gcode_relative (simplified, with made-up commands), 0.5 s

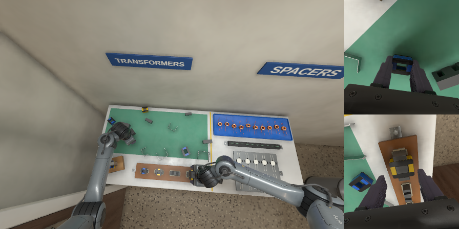R 199 -115 880, 1 17 -99, -100 6 0, 63. L 401 253 831, 0 0 -100, 80 60 0, 36. Base. Head 0 69. Camera 216 0 1734, 36 0 -93, 0 -100 0

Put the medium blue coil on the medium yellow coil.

T1 G91 G1 X60.4 Y15.5 Z-3.9 A0.2 B0.1 C11.1 S73.4
T2 G91 G1 X-85.8 Y-79.9 Z27.2 A0.1 B-0.1 C-17.9 S31.2
